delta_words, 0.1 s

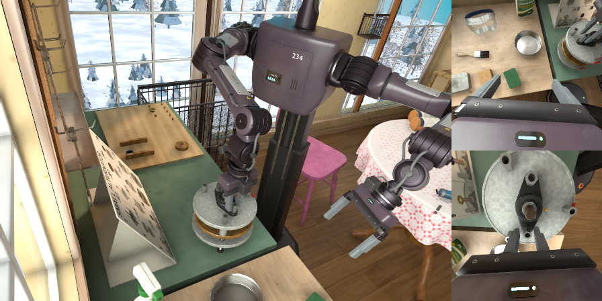R 97 666 678, 0 100 0, 81 0 59, 30. L 349 577 517, -55 83 -14, -25 0 97, 110. Base. Camera 836, 6 57 82, 99 -11 0

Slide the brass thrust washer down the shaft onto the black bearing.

R right 1 up 5 tipaway 0 L right 0 B500500500
